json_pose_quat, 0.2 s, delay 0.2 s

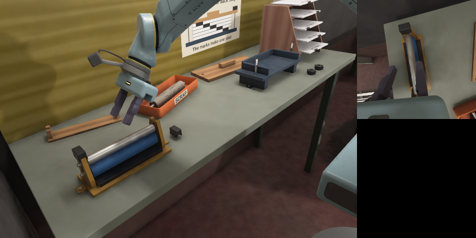R 547 471 136, 0 65 -76, 100 0 1, 43. Camera 65 682 410, 67 -54 -52, -66 -75 -7
{"arm": {"position": [0.547, 0.471, 0.136], "rotation": [0.242, -0.663, -0.664, -0.246], "gripper": 0.043}}

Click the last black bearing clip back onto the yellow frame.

{"arm": {"position": [0.547, 0.373, 0.118], "rotation": [0.243, -0.665, -0.664, -0.242]}}
